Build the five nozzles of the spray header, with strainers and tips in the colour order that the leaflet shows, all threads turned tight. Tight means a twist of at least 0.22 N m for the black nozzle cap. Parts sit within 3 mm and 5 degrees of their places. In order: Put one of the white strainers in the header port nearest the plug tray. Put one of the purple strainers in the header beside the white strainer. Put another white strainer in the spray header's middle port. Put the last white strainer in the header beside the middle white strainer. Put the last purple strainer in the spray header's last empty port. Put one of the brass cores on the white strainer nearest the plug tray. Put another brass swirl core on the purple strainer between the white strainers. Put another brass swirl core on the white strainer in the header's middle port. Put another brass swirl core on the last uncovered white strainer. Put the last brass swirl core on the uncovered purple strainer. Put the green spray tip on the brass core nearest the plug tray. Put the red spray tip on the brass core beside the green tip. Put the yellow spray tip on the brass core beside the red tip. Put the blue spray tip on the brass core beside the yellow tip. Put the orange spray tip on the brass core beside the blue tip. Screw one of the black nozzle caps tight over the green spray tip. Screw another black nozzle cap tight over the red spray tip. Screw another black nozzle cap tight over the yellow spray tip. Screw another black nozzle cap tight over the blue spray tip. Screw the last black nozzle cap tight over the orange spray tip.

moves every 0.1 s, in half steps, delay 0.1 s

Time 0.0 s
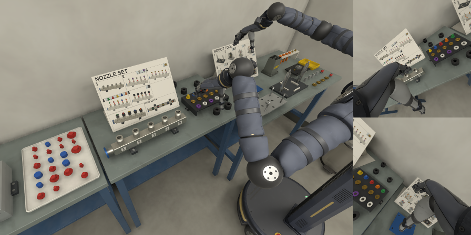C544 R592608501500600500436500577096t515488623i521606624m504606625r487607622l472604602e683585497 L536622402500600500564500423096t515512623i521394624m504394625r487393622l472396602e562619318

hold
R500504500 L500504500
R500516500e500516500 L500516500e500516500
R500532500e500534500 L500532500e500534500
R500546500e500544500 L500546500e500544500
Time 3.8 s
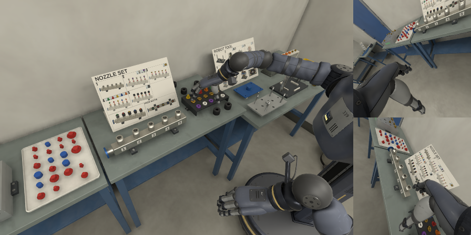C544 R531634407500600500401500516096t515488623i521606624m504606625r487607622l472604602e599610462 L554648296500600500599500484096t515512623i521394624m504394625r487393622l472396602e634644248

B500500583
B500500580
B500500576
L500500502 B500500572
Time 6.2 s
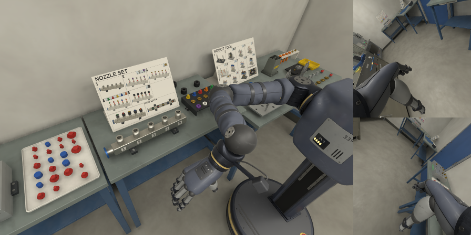C544 R509634302500600500409500459096t515488623i521606624m504606625r487607622l472604602e533611389 L590648223500600500591500541096t515512623i521394624m504394625r487393622l472396602e675644225

B568500500
B571500500
B572500500
B573500500
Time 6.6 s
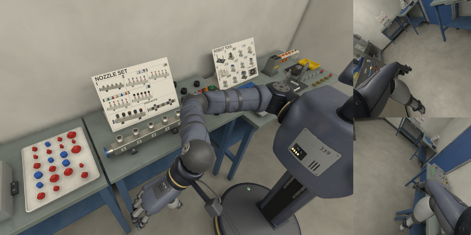C544 R482634290500600500409500459096t515488623i521606624m504606625r487607622l472604602e506611376 L563648211500600500591500541096t515512623i521394624m504394625r487393622l472396602e648644212

B572500499
B571500499
B570500500
B567500500
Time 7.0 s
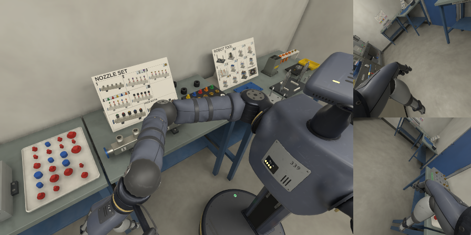C544 R454634278500600500409500459096t515488623i521606624m504606625r487607622l472604602e478611364 L535648198500600500591500541096t515512623i521394624m504394625r487393622l472396602e620644200

B562500500
B557500500
B552500500
B547500500
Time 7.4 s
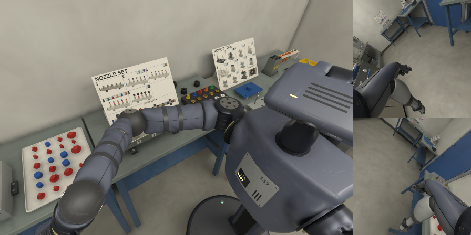C544 R430634267500600500409500459096t515488623i521606624m504606625r487607622l472604602e456611354 L511648187500600500591500541096t515512623i521394624m504394625r487393622l472396602e597644190

B540500500
B532500500
B524500500
B517500500
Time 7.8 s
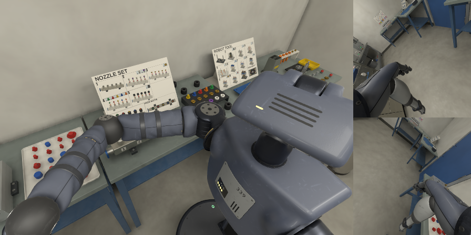C544 R416635261500600500409500459096t515488623i521606624m504606625r487607622l472604602e445611349 L497648181500600500591499541096t515512623i521394624m504394625r487393622l472396602e586644185

B509500500
B502500497
B499500490
B500500480
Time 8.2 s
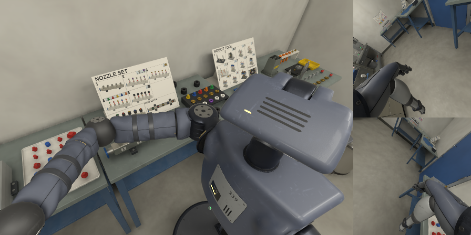C544 R412634260500600500409500459096t515488623i521606624m504606625r487607622l472604602e441611348 L493648180500600500591500541096t515512623i521394624m504394625r487393622l472396602e581644183

R498498504 L498500502 B500500470
L494502502 B500500461
B500500452
B500500444
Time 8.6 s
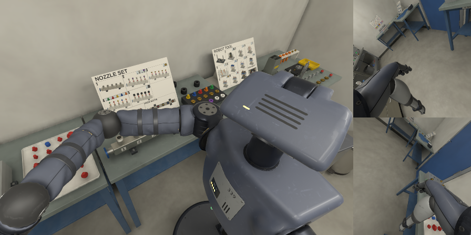C544 R408634274500600500405500468096t515488623i521606624m504606625r487607622l472604602e445610361 L480648187500600500595500532096t515512623i521394624m504394625r487393622l472396602e566644181

R502500504 L500498502 B500500437
R500500504 B500500432
L498500502 B500500426
B500500422
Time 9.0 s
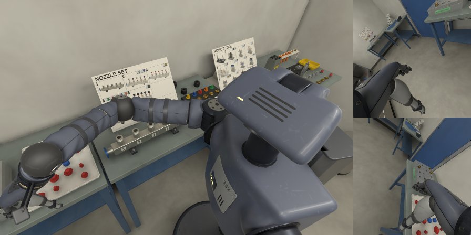C544 R402634305500600500401500487096t515488623i521606624m504606625r487607622l472604602e456611384 L457648205500600500599500513096t515512623i521394624m504394625r487393622l472396602e538644183

B500500419
L500498502 B500500418
B500500417
B500500418
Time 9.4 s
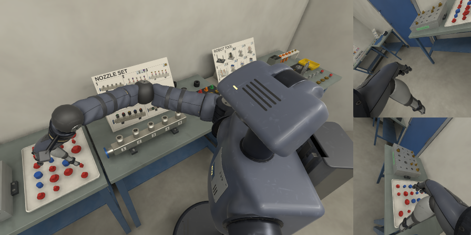C544 R404634343500600500401500511096t515488623i521606624m504606625r487607622l472604602e475611407 L433648233500600500599500489096t515512623i521394624m504394625r487393622l472396602e506644193

B500500419
L502500500 B500500423
B500500427
B500500433
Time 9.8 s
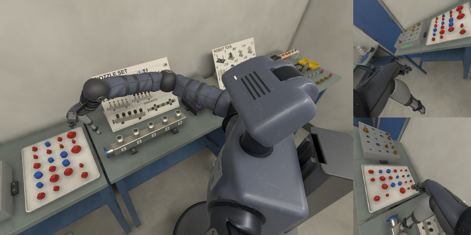C544 R415634379500600500406500534096t515488623i521606624m504606625r487607622l472604602e498611424 L417648266500600500594500466096t515512623i521394624m504394625r487393622l472396602e480644208

B500500439
B500500447
R500500498 L502500498 B500500455
B500500463
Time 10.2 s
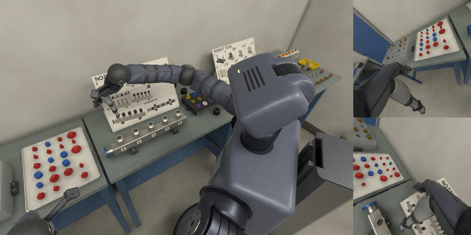C544 R428634403500600500413500550096t515488623i521606624m504606625r487607622l472604602e516611433 L410648291500600500587500450096t515512623i521394624m504394625r487393622l472396602e463644223

L500500496 B500500473
B500500483
R498500496 L500498496 B500500492
hold
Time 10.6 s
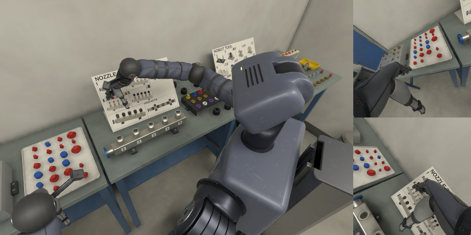C544 R434634413500600500417500556096t515488623i521606624m504606625r487607622l472604602e523611435 L409648302500600500583500444096t515512623i521394624m504394625r487393622l472396602e458644228

hold
R500498500
hold
hold
hold
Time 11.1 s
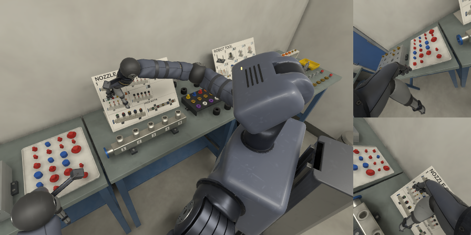C544 R434634412500600500417500556096t515488623i521606624m504606625r487607622l472604602e523610435 L409648302500600500583500444096t515512623i521394624m504394625r487393622l472396602e458644228

Ri499500500m500495500r500499500
Ri497500500m500471496r500482501l500495503
Ri495500500m501446477r501452490l503467506
Ri495500500m502446460r502437461l507440489
Rm502467455r502454449l507441460
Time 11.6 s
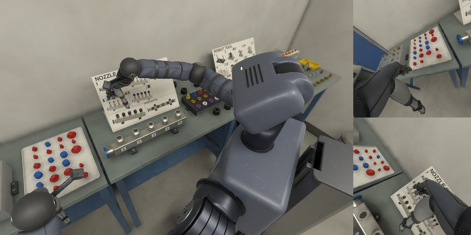C544 R434634412500600500417500556082t515488623i517605624m505565614r488573619l474585609e523610435 L409648302500600500583500444096t515512623i521394624m504394625r487393622l472396602e458644228

Rm501488470r502480458l502468454
Rm500499488r501497482l501493468
Rm500499496l501501491
Rr500500495l501501496
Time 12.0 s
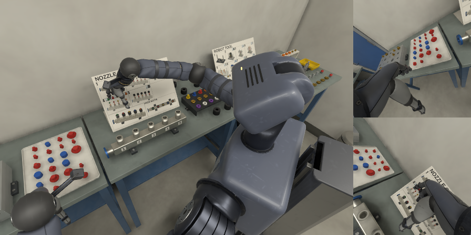C544 R434634412500600500417500556072t515488623i515605624m506544576r490540570l478539563e523610435 L409648302500600500583500444096t515512623i521394624m504394625r487393622l472396602e458644228

Rr500501496
Rr500500498l500500498
R500500498498500500500r500500499l500500499
R502502496494500502500
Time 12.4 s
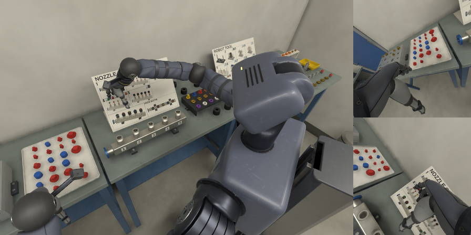C544 R434634412500600500417500556072t515488623i515605624m506543575r490540567l479539560e523611435 L409648302500600500583500444096t515512623i521394624m504394625r487393622l472396602e458644228

R502504494488500504500e508500508
R504506492484500505500e516494513
R506506490480500505500e516496513
R508504486474500507500e525500519
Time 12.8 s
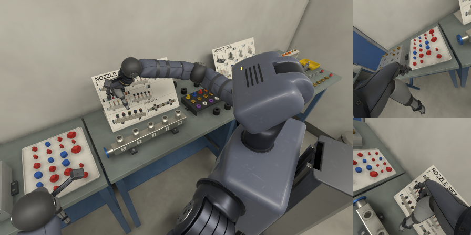C544 R434635410497600491417503556072t515488623i515605624m506543575r490540566l479539560e526610437 L409648302500600500583500444096t515512623i521394624m504394625r487393622l472396602e458644228

R509504480468502507500e529498521
R511502478462502507500e533498523
R515500476458504507500e537502525
R517492473452506508500e539500525
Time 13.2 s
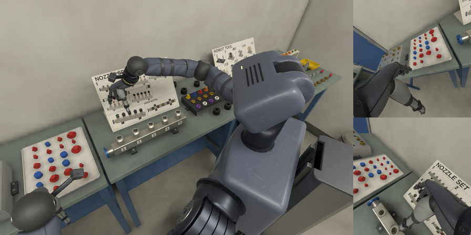C544 R436636405492594467417513555072t515488623i515605624m506543575r490540566l479539560e532610442 L409648302500600500583500444096t515512623i521394624m504394625r487393622l472396602e458644228

R521488471446510508500e545500527
R525482471440512506500e553498528
R527470473434516506500e557496528
R529462479428518504500e557504526
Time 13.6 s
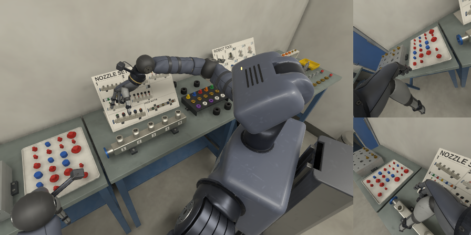C544 R441632397484573433421531552072t515488623i515605624m506543575r490540566l479539560e542609448 L409648302500600500583500444096t515512623i521394624m504394625r487393622l472396602e458644228

R532452485424522500500e559504524
R530444495418526499500e569500524
R530436507414530499500e573500522
R529430523408534495500e577504520
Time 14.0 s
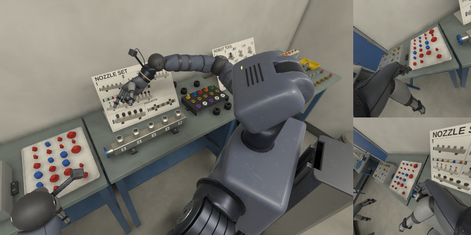C544 R446619394469526409429558540072t515488623i515605624m506543575r490540566l479539560e556610453 L409648302500600500583500444096t515512623i521394624m504394625r487393622l472396602e458644228

R529426541404536493500e579504516
R530432563400540491500e582504511
R531438583398542489500e582506507
R533448603396546489500e584504503 Le500500498
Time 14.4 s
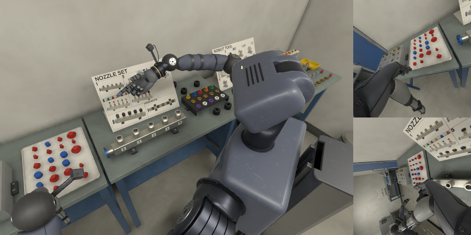C544 R451602405444466425441580508072t515488623i515605624m506543575r490540566l479539560e573610456 L409648302500600500583500444096t515512623i521394624m504394625r487393622l472396602e458644228

R538464619394548489500e584504497
R546488633390552488500
R557510642388554488500
R569534644390556488500
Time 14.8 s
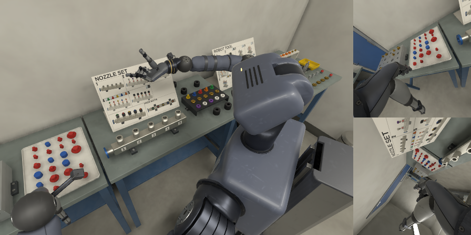C544 R459595434422438493444575465072t515488623i515605624m506543575r490540566l479539560e592611455 L409648302500600500583500444096t515512623i521394624m504394625r487393622l472396602e458644228

R582560639392558487500
R594578627392560487500
R606594611396560489500
R613600590402560491500
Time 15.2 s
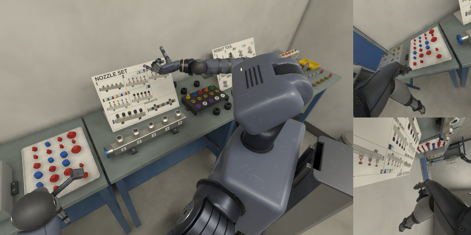C544 R478610466431471566428542444072t515488623i515605624m506543575r490540566l479539560e609612450 L409648302500600500583500444096t515512623i521394624m504394625r487393622l472396602e458644228

R616602570406560491500
R616596550412558493500
R609588531418554493500
R601574515424550494500
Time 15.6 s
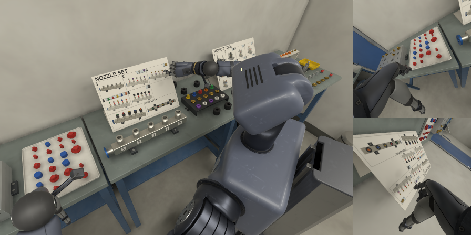C544 R504633481466530589409513461072t515488623i515605624m506543575r490540566l479539560e622614443 L409648302500600500583500444096t515512623i521394624m504394625r487393622l472396602e458644228

R592560503430546498500
R582548493436542500500
R572536488440536500500
R559524482444532502500
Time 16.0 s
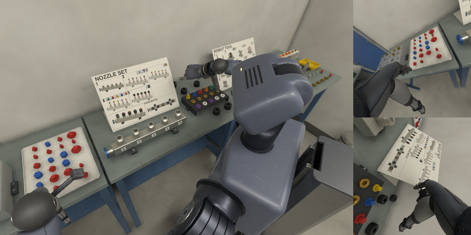C544 R524647480494572570401502489072t515488623i515605624m506543575r490540566l479539560e629615438 L409648302500600500583500444096t515512623i521394624m504394625r487393622l472396602e458644228

R551514478448528504500
R543508477452524504500
R537502475456522503500
R531498473460518505500
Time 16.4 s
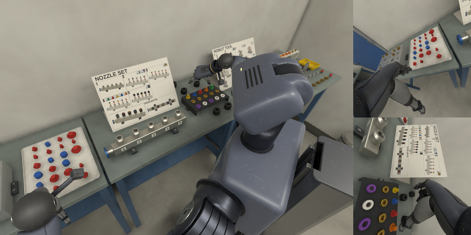C544 R535651474502592539400499509072t515488623i515605624m506543575r490540566l479539560e634616434 L409648302500600500583500444096t515512623i521394624m504394625r487393622l472396602e458644228

R527496475464514505500
R523494477468512503500
R517492477474510503500
R513492482478508505500
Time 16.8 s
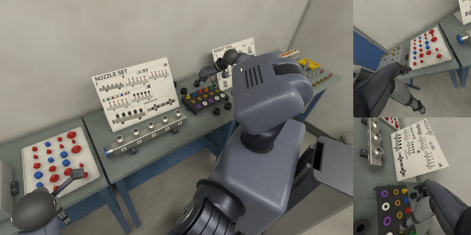C544 R540651469502599517402499518072t515488623i515605624m506543575r490540566l479539560e636616432 L409648302500600500583500444096t515512623i521394624m504394625r487393622l472396602e458644228

R511494484482508505500
R510494488486506502500
R506494490490502500500
R504496496494500500500
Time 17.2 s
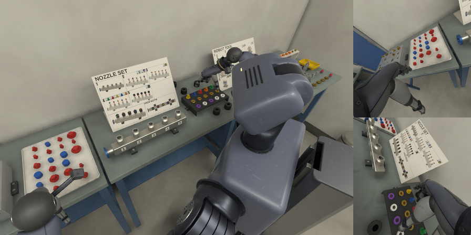C544 R543649464500600502403500524072t515488623i515605624m506543575r490540566l479539560e638616430 L409648302500600500583500444096t515512623i521394624m504394625r487393622l472396602e458644228

hold
hold
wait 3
R498502500t500502500i500496501
R500506500t500510501i500484501
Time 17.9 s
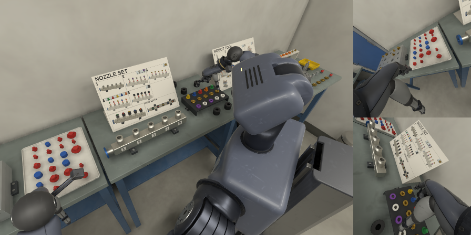C544 R543649464500600500403500524071t515488623i515605624m506543575r490540566l479539560e638616430 L409648302500600500583500444096t515512623i521394624m504394625r487393622l472396602e458644228

R500510500t500512501i500483498
R500512500t500513499i500486494
R500514500500502500500t500512494i501487483
R502518498t500513486i501489485
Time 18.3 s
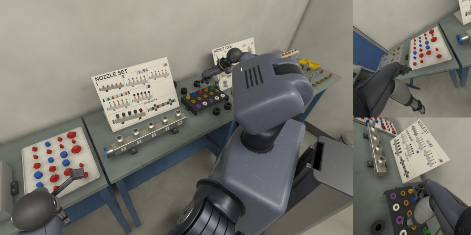C544 R543651464500600500403500524048t515502624i515586621m506543575r490540566l479539560e638616429 L409648302500600500583500444096t515512623i521394624m504394625r487393622l472396602e458644228

R502520498t501512484i501490489
R500524500t501511488i500497497
R500526502t500505494i500496500
R500530500t500503498i500498500
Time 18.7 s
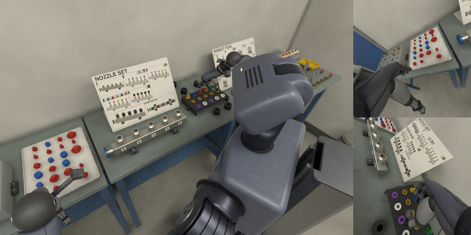C544 R543656464500600500403500525026t516518607i516574607m506543575r490540566l479539560e639616429 L409648302500600500583500444096t515512623i521394624m504394625r487393622l472396602e458644228

R500530500i500499500
R500530500t500505499i500496499m500500499r500501499l500500499
R500526500t500503500i500499500m500501500r500501500l501500500
R500524500t500503499i500496499m500500499r500500499
